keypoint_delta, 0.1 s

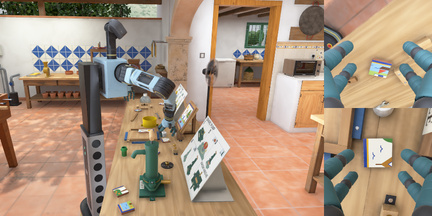R 38 640 1539, -10 93 36, 97 0 25, 62, tips 19 -40 131, 19 39 131, -19 39 131, -19 -39 131. L -313 595 2298, 0 100 -1, 52 1 86, 66, tips 19 41 131, 19 -41 131, -19 -41 131, -19 41 131. Base. Camera 706, 0 29 96, 100 -1 0

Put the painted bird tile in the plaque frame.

R496532513496499500505499501t500499500i500502500m500501500r500499500 L500500500502500504497500496t500500500i500500500m500500500r500500500 B500500500
